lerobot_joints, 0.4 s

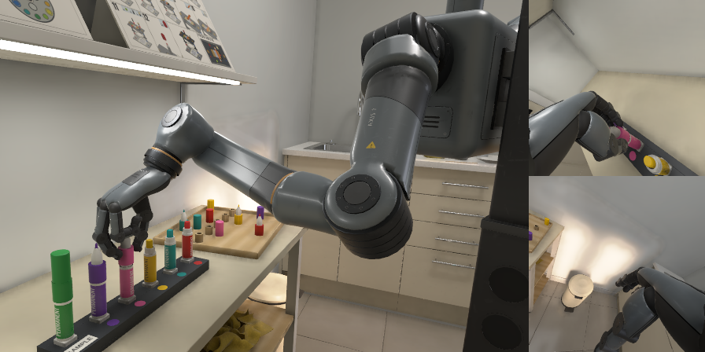R joints 48 147 -79 130 -48 22 159, 380 -424 282, 0 -1 -100, 100 -1 0, 96, tips 17 -13 122, 29 106 123, 6 107 125, -18 107 121. L joints -21 39 12 121 5 -100 86, 348 551 120, 0 0 -100, -3 -100 0, 21, tips 17 -27 124, 25 -64 125, 6 -64 125, -13 -41 67. Torso joints 685. Base. Camera -230 813 358, 69 -70 -18, -71 -71 4
{"right_j1.pos": 47.8, "right_j2.pos": 146.5, "right_j3.pos": -78.7, "right_j4.pos": 129.8, "right_j5.pos": -48.4, "right_j6.pos": 21.7, "right_j7.pos": 158.5, "right_grip.pos": 100, "right_thumb_x.pos": 16.8, "right_thumb_y.pos": -12.7, "right_thumb_z.pos": 121.9, "right_index_x.pos": 29.1, "right_index_y.pos": 106.0, "right_index_z.pos": 123.5, "right_middle_x.pos": 5.6, "right_middle_y.pos": 107.0, "right_middle_z.pos": 124.6, "right_ring_x.pos": -18.0, "right_ring_y.pos": 106.8, "right_ring_z.pos": 121.1, "left_j1.pos": -21.5, "left_j2.pos": 38.5, "left_j3.pos": 12.2, "left_j4.pos": 121.0, "left_j5.pos": 4.5, "left_j6.pos": -100.4, "left_j7.pos": 85.6, "left_grip.pos": 22, "left_thumb_x.pos": 16.7, "left_thumb_y.pos": -27.1, "left_thumb_z.pos": 123.8, "left_index_x.pos": 25.1, "left_index_y.pos": -64.3, "left_index_z.pos": 124.8, "left_middle_x.pos": 5.6, "left_middle_y.pos": -64.3, "left_middle_z.pos": 125.0, "left_ring_x.pos": -13.1, "left_ring_y.pos": -40.5, "left_ring_z.pos": 66.8, "t1.pos": 685.1, "forward.pos": 0.0, "left.pos": 0.0, "turn_left.pos": 0.0}

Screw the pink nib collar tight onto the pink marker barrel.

{"right_j1.pos": 47.8, "right_j2.pos": 146.5, "right_j3.pos": -78.8, "right_j4.pos": 129.9, "right_j5.pos": -48.4, "right_j6.pos": 21.6, "right_j7.pos": 158.5, "right_grip.pos": 100, "right_thumb_x.pos": 16.8, "right_thumb_y.pos": -12.7, "right_thumb_z.pos": 121.9, "right_index_x.pos": 29.1, "right_index_y.pos": 105.9, "right_index_z.pos": 123.5, "right_middle_x.pos": 5.6, "right_middle_y.pos": 107.0, "right_middle_z.pos": 124.6, "right_ring_x.pos": -18.0, "right_ring_y.pos": 106.8, "right_ring_z.pos": 121.1, "left_j1.pos": -30.5, "left_j2.pos": 40.9, "left_j3.pos": 15.9, "left_j4.pos": 125.0, "left_j5.pos": 11.0, "left_j6.pos": -84.7, "left_j7.pos": 70.7, "left_grip.pos": 2, "left_thumb_x.pos": 18.9, "left_thumb_y.pos": -45.5, "left_thumb_z.pos": 118.5, "left_index_x.pos": 24.1, "left_index_y.pos": -57.2, "left_index_z.pos": 122.5, "left_middle_x.pos": 5.6, "left_middle_y.pos": -55.8, "left_middle_z.pos": 121.5, "left_ring_x.pos": -13.2, "left_ring_y.pos": -40.6, "left_ring_z.pos": 62.0, "t1.pos": 685.9, "forward.pos": -0.1, "left.pos": 0.3, "turn_left.pos": 0.0}
